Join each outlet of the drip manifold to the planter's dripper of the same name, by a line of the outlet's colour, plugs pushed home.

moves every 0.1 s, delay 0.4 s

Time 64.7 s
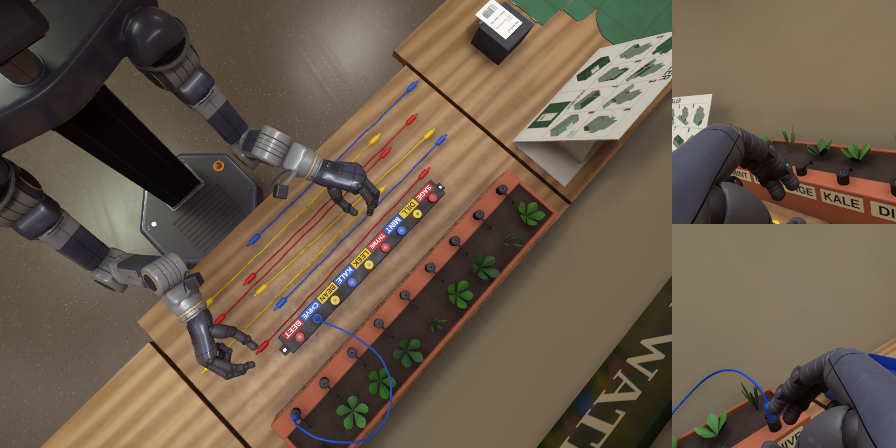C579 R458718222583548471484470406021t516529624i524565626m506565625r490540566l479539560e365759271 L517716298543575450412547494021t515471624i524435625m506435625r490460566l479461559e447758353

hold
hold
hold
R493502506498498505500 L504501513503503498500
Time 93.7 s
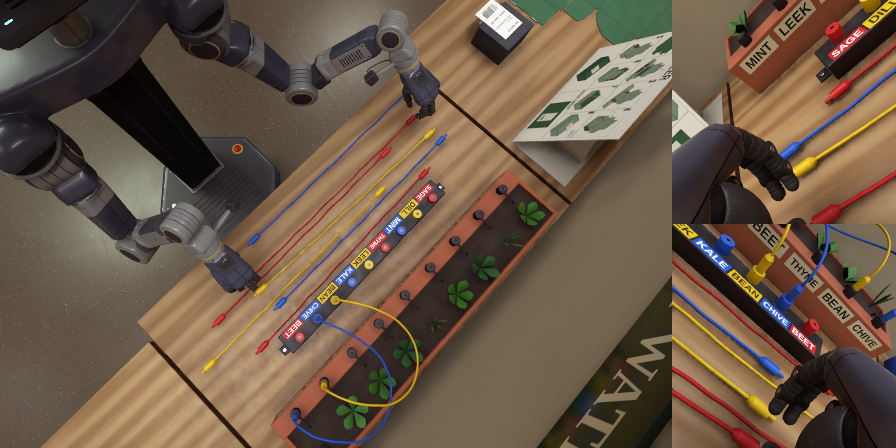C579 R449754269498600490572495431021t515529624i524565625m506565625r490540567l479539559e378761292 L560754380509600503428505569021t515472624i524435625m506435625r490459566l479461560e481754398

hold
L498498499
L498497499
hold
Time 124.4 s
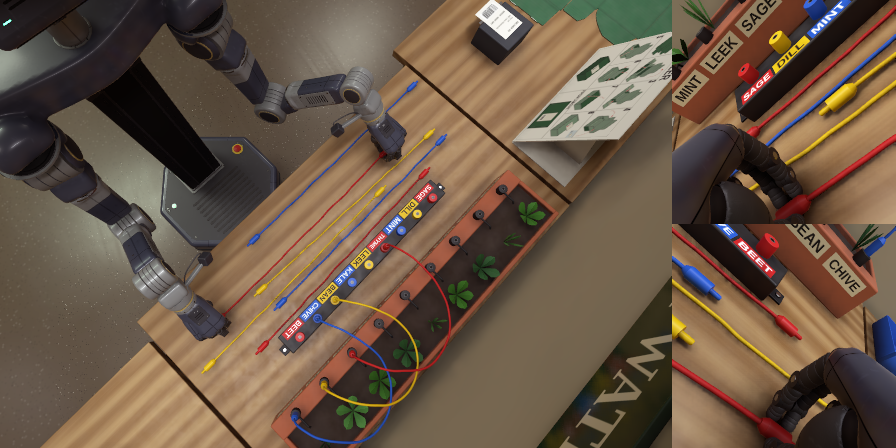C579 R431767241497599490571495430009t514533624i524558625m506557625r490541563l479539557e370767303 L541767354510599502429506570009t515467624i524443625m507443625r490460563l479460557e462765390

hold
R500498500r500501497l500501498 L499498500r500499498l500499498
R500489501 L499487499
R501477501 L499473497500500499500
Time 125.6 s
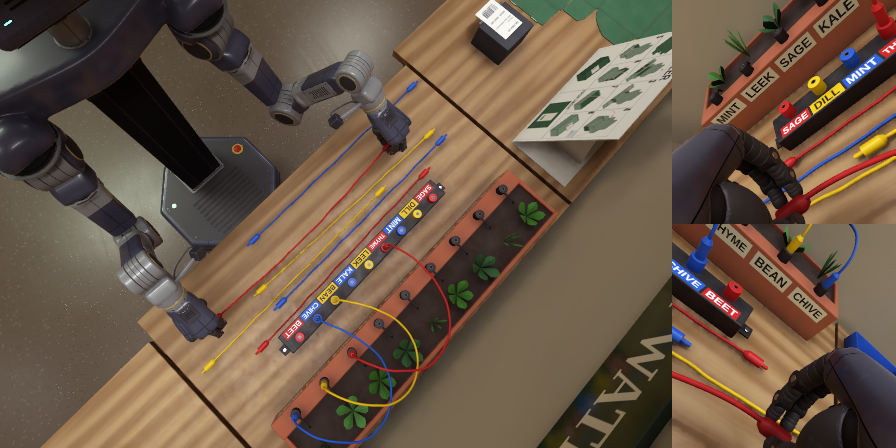C579 R434743241508599487564485425009t515533624i524558625m507557625r490542557l478542551e379760290 L540740348514599497423512562009t515467624i524443625m506443625r490459557l478458551e478755383

R510456490501515476500 L506453471482481496500e511478475
R514458485502514476500 L509456464481482496500e507477474
R518462479503514477500 L513465457481484496500e501481473
R522467473504513478500 L516474452480486497500
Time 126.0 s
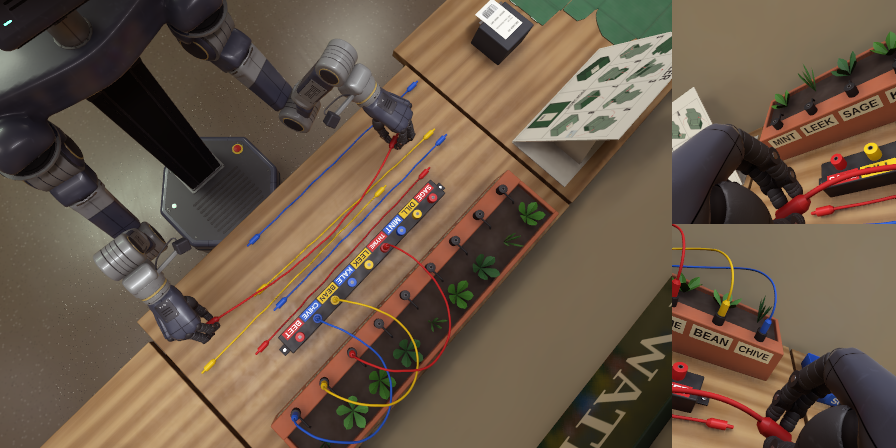C579 R438723240538590479537465414009t515533624i524558625m507557625r490543556l478542551e384757288 L541716340525595480410530532009t515467624i524443625m506443625r490458556l478458551e484746372

R526475468504512479500 L516483448480488498500
R529484464504512480500 L514490445480490499500
R533491463504512481500 L508497443479492499500
R536496466504511481500 L502502442478494499500
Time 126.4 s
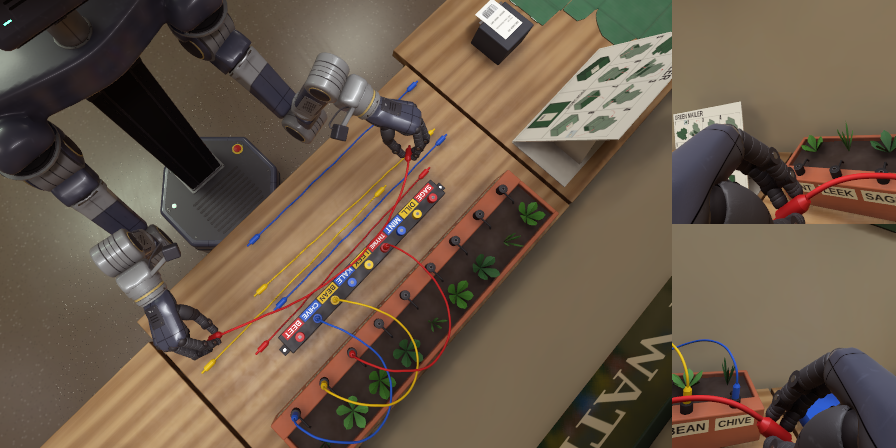C579 R446704231562573471504460408009t515533624i524558625m507557625r490543556l478542551e393751285 L546698322536585462408539498009t515467624i524443625m506443625r490458556l478458551e485737360

R541507478504510481500 L494508443477497500500
R542519493504510482500 L486513445477499501500
R536531512503509482500 L479518449476501502500
R527539526503507482500 L474522452475504503500
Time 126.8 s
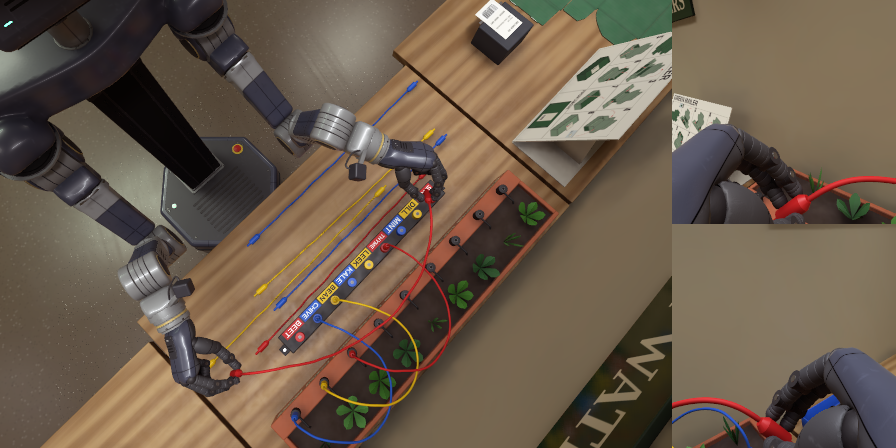C579 R460697214575554463476470408009t515533624i524558625m507557625r490543556l478542551e401746285 L551694296544570444410535474009t515467624i524443625m506443625r490458556l478458551e479734351

R517544531502506483500 L473525454474507503500
R509546530501505483500e478525527 L474527455474510503500
R502549527501503485500 L477531456478510503500
R497550523500502489500 L481535457482509502500
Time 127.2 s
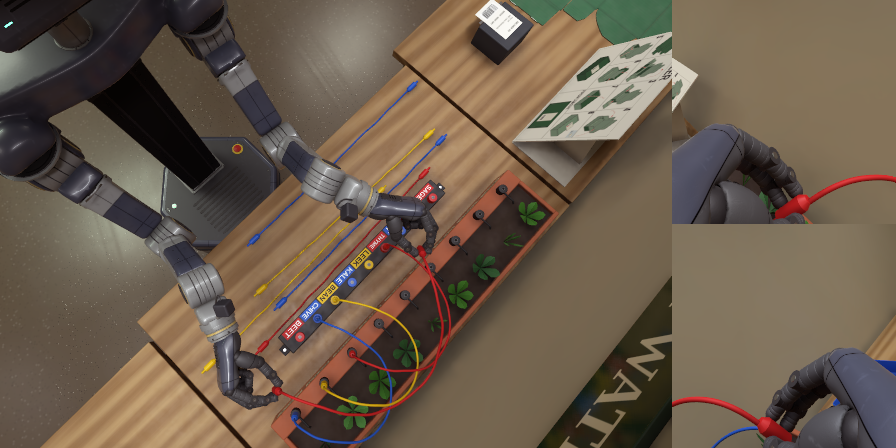C579 R478706213582534454457484411009t515533624i524558625m507557625r490543556l478542551e402751296 L544700270542547422409520463009t515467624i524443625m506443625r490458556l478458551e469740347

R497549519500501493500 L488543465488507501500
R497547514500501496500 L494549477494504501500e496505503
R498539509500500498500 L499543489497502501500
R499528504 L500530497
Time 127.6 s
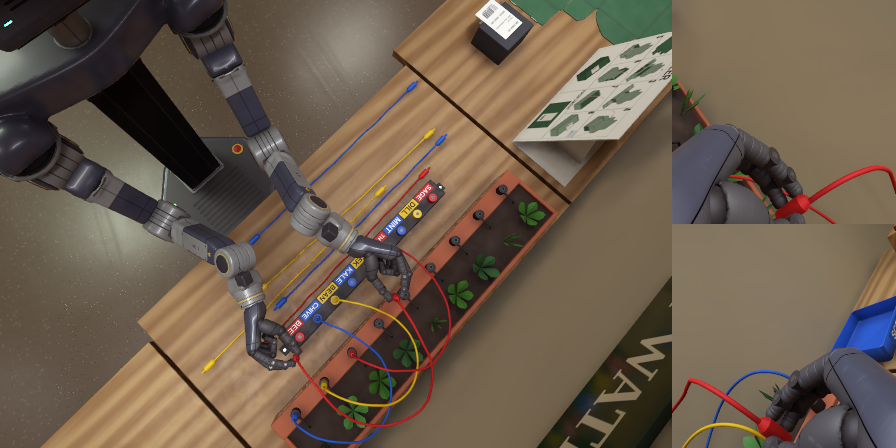C579 R481727226585516450450496414009t515533624i524558625m507557625r490543556l478542551e391762308 L533712249528519406404504472009t515467624i524443625m506444625r490458556l478458551e460746348

R499513502 L500516501
R499503501
hold
hold
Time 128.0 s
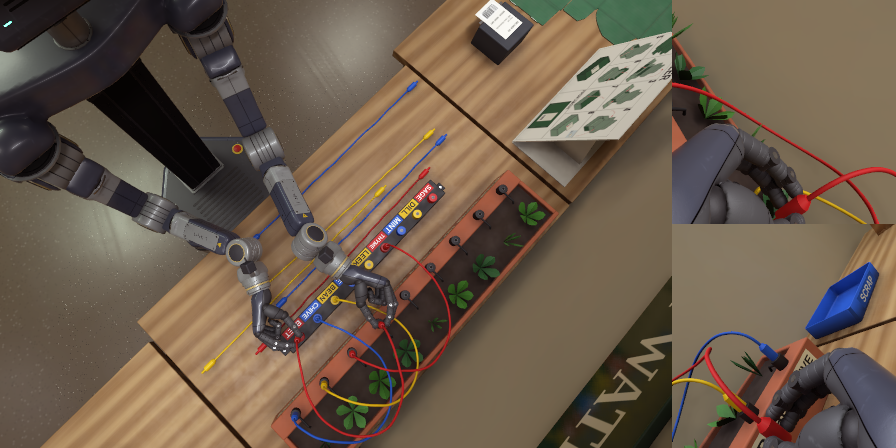C579 R481746231585511449449498414009t515533624i524558625m507557625r490543556l478542551e384765312 L530731240522510403403500478009t515467624i524443625m506444625r490458556l478458551e459749350

hold
hold
hold
L500498502
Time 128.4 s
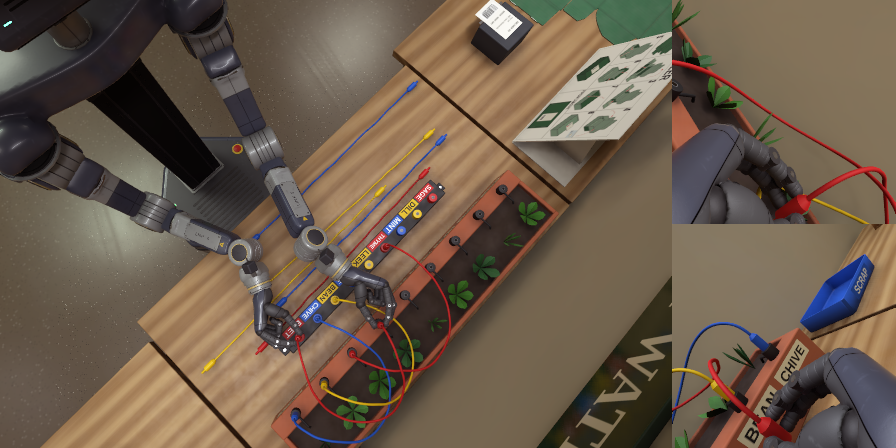C579 R481748231585511449449498414009t515533624i524558625m507557625r490543556l478542551e384766312 L530734240522510403403500478009t515467624i524443625m506444625r490458556l478458551e459749350

hold
hold
hold
hold
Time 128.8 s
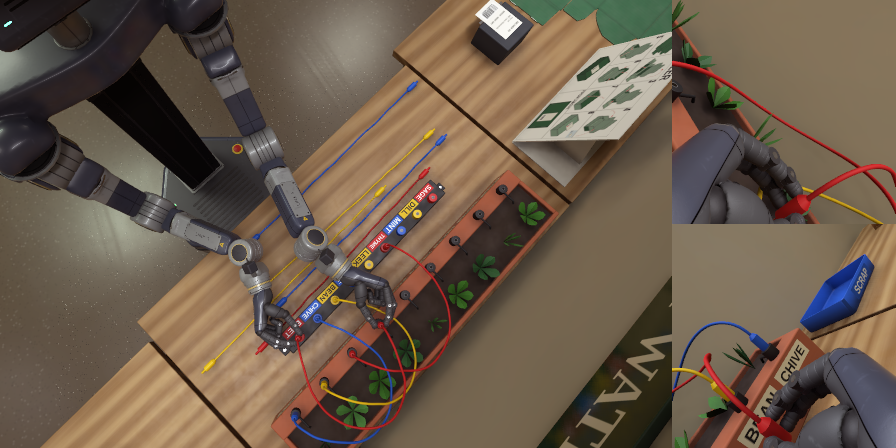C579 R481748231585511449449498414009t515533624i524558625m507557625r490543556l478542551e384766312 L530734240522511403403500478009t515467624i524443625m506444625r490458556l478458551e459749350

Rt501519493
hold
L499499501
hold
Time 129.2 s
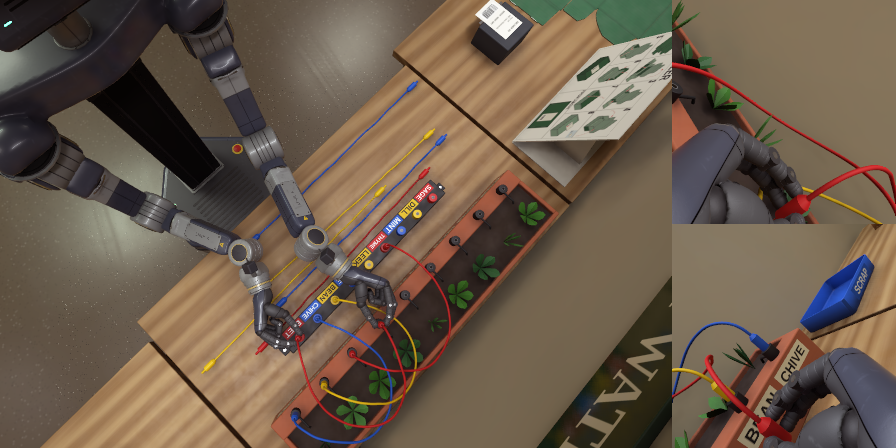C579 R481748231585511449449498414009t515533624i524558625m507557625r490543556l478542551e384766312 L530734240522510403403500478009t515467624i524443625m506444625r490458556l478458551e459749350

R499501501 L499501501
R500503501 L500504502
R500504501 L500505502
R500503501 L500504501
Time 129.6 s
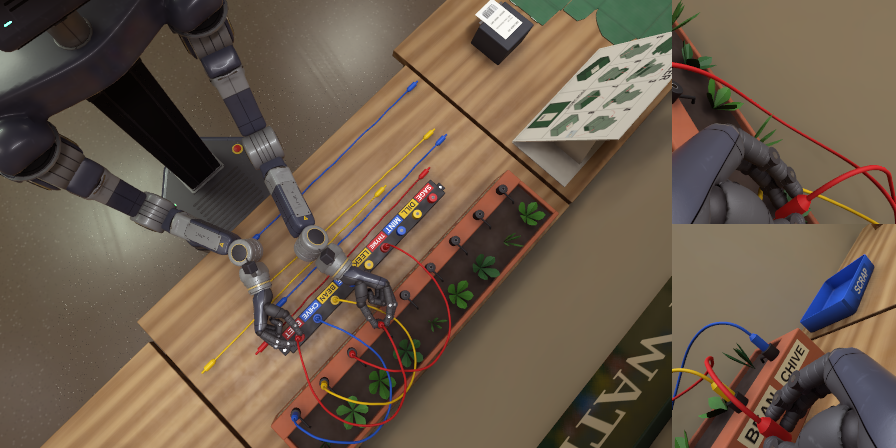C579 R481748231585511449449498414009t515533624i524558625m507557626r490543556l478542551e384766312 L530734240522510403403500478009t515467624i524443625m506444625r490458556l478458551e459749350

R499503501 L499503501
R499503501 L499502501
R499503501 L499502501
R499503501 L499502501
